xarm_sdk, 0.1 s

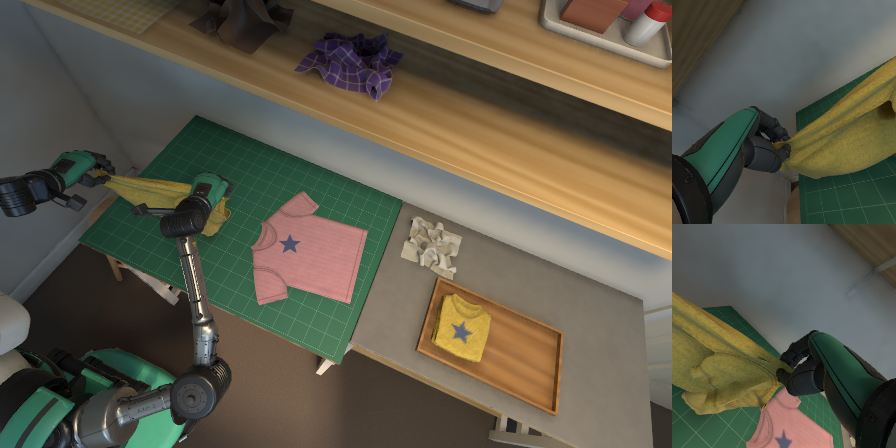R 677 -218 251, 33 11 -94, 89 28 35, 0, tips 16 46 121, 20 61 126, 4 60 125, -13 55 122, -27 57 109. L 600 41 255, 35 5 -93, -92 -17 -35, 0, tips 16 -47 120, 21 -61 125, 4 -60 125, -12 -56 122, -28 -57 109. Base. Camera 325 -625 1007, 48 9 -87, 39 -91 12
right.set_servo_cartesian([677.1, -218.2, 250.8, 159.4, -0.2, 107.7])
right.set_gripper_position(0)
right.move_thumb(16.5, 46.0, 121.2)
right.move_index(20.0, 61.3, 125.7)
right.move_middle(3.7, 59.7, 125.4)
right.move_ring(-12.5, 54.6, 122.0)
right.move_little(-27.4, 56.6, 109.3)
left.set_servo_cartesian([599.9, 40.9, 255.0, -159.2, -0.6, -80.0])
left.set_gripper_position(0)
left.move_thumb(15.9, -46.8, 120.4)
left.move_index(20.5, -61.4, 125.2)
left.move_middle(3.9, -59.8, 124.6)
left.move_ring(-12.5, -55.7, 121.8)
left.move_little(-27.8, -57.2, 108.9)
base.move(0.0, 0.0, 0.0)

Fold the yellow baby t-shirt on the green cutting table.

right.set_servo_cartesian([697.7, -212.9, 232.2, 160.5, 0.0, 107.7])
right.move_thumb(17.9, 60.9, 114.0)
right.move_index(19.7, 45.4, 119.8)
right.move_middle(4.6, 53.6, 122.9)
right.move_ring(-12.5, 54.5, 122.0)
right.move_little(-27.4, 56.5, 109.4)
left.set_servo_cartesian([619.8, 46.9, 236.4, -160.2, -0.5, -80.0])
left.move_thumb(17.4, -59.2, 114.6)
left.move_index(20.0, -47.4, 120.1)
left.move_middle(4.3, -55.2, 122.4)
left.move_ring(-12.5, -56.4, 121.8)
base.move(0.1, 0.1, 0.0)
